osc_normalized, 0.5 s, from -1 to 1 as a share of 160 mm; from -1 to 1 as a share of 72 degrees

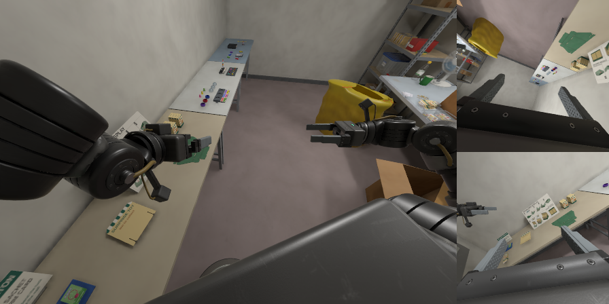R 394 -421 1293, 56 80 -22, 72 -60 -36, 110. L 429 -20 1358, 64 -51 -57, 51 84 -17, 110. Base. Camera 130 -27 1634, 62 -22 -76, -34 -94 0

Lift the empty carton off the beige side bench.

[0.005, 0.008, -0.003, 0.000, 0.000, 0.000, -1.00, -0.002, 0.000, 0.001, 0.000, 0.000, 0.000, -1.00, -0.005, 0.000, 0.064]
